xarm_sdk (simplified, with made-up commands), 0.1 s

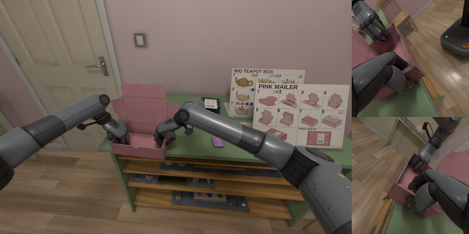R 609 33 855, 2 7 -100, 22 97 7, 12, tips 16 34 120, 25 62 123, 6 64 123, -14 67 121. L 636 256 818, 3 16 -99, 12 98 16, 4, tips 12 -35 122, 24 -54 123, 6 -57 122, -13 -57 120. Base. Camera 135 -4 1322, 82 -2 -57, -3 -100 0
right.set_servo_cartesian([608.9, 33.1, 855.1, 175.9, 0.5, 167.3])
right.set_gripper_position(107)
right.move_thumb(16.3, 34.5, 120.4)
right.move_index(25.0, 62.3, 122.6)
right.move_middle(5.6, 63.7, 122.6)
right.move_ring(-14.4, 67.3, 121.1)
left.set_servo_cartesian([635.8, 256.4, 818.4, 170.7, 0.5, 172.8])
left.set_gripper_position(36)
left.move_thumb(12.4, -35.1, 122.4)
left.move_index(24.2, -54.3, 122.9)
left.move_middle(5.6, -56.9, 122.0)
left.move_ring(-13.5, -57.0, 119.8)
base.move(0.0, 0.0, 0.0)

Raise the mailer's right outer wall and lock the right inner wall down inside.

right.set_servo_cartesian([608.8, 34.2, 841.0, 177.5, 0.1, 167.4])
right.set_gripper_position(3)
right.move_thumb(19.3, 54.4, 113.4)
right.move_index(24.5, 55.8, 120.4)
right.move_middle(5.6, 61.3, 121.7)
right.move_ring(-14.4, 66.7, 121.1)
left.set_servo_cartesian([635.4, 254.2, 810.6, 171.1, 0.1, 172.5])
left.set_gripper_position(0)
left.move_thumb(19.0, -63.4, 110.2)
left.move_index(23.3, -42.4, 117.7)
left.move_middle(5.6, -54.1, 120.6)
left.move_ring(-13.6, -52.9, 118.2)
